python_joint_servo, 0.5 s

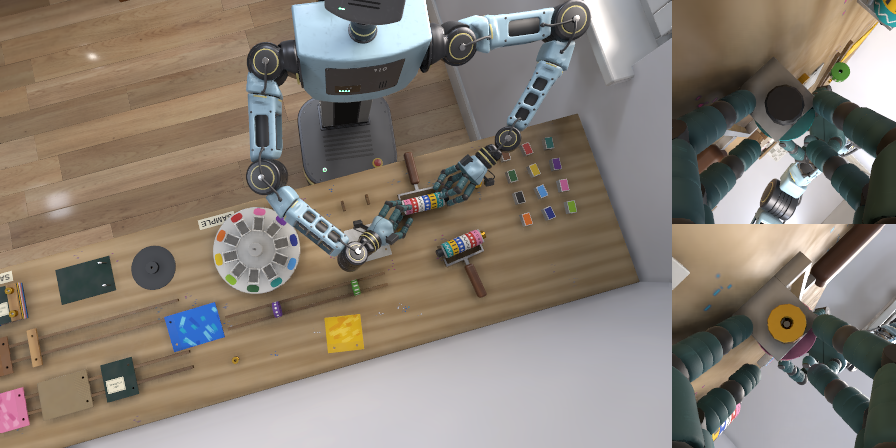R joints 73 15 -79 61 -42 78 52, 459 82 45, -50 76 -41, -70 -8 71, 36, tips 19 -27 131, 19 25 131, -19 24 131, -19 -24 131. L joints 50 99 -74 131 -26 21 -46, 419 207 44, 49 -76 -42, 71 7 70, 34, tips 19 25 131, 19 -25 131, -19 -24 131, -19 24 131. Torso joints 570. Base. Camera 603 -139 1164, -12 2 -99, 13 99 0
right.servo_j([1.266, 0.263, -1.382, 1.056, -0.730, 1.366, 0.916])
right.gripper.move(0.036)
right.move_thumb(0.019, -0.027, 0.131)
right.move_index(0.019, 0.025, 0.131)
right.move_middle(-0.019, 0.024, 0.131)
right.move_ring(-0.019, -0.024, 0.131)
left.servo_j([0.876, 1.734, -1.292, 2.288, -0.447, 0.359, -0.799])
left.gripper.move(0.034)
left.move_thumb(0.019, 0.025, 0.131)
left.move_index(0.019, -0.025, 0.131)
left.move_middle(-0.019, -0.024, 0.131)
left.move_ring(-0.019, 0.024, 0.131)
torso.move(0.570)
base.move(0.000, 0.000, 0.000)

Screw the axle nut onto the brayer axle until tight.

right.servo_j([1.295, 0.475, -1.396, 1.484, -0.966, 1.053, 0.816])
right.gripper.move(0.034)
right.move_thumb(0.019, -0.025, 0.131)
right.move_middle(-0.019, 0.025, 0.131)
right.move_ring(-0.019, -0.025, 0.131)
left.servo_j([0.799, 1.593, -1.022, 2.106, -0.768, 0.757, -0.018])
left.move_ring(-0.019, 0.025, 0.131)
